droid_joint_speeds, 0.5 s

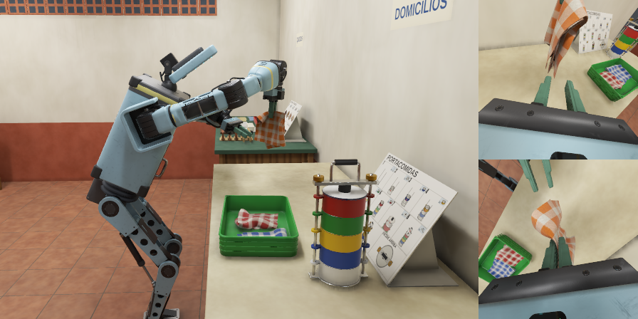R joints 135 9 -85 57 108 -107 -88, 567 -51 342, -7 6 -100, 64 77 0, 4. L joints 98 39 -75 139 26 -67 63, 464 16 242, 70 -59 -40, -64 -77 0, 28. Torso joints 412. Base. Camera 264 -1730 580, 9 96 -25, 100 -9 0

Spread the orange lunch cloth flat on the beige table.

[0.00, 0.00, 0.00, 0.00, 0.00, 0.00, 0.00, 0.94, -0.24, 0.06, -0.03, 0.00, -0.44, 0.19, 0.05, 0.71, 0.000, 0.000, 0.000, 0.000]
